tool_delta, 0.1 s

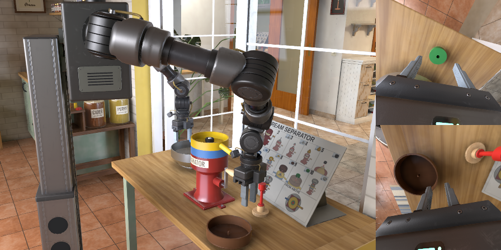R 197 561 1071, 0 100 0, 74 1 67, 32. L -27 614 1831, 0 100 0, 75 0 66, 78. Base. Camera 678, 0 28 96, 100 0 0

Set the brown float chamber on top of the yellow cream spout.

R500500517500500501500 L500500500 B500500500
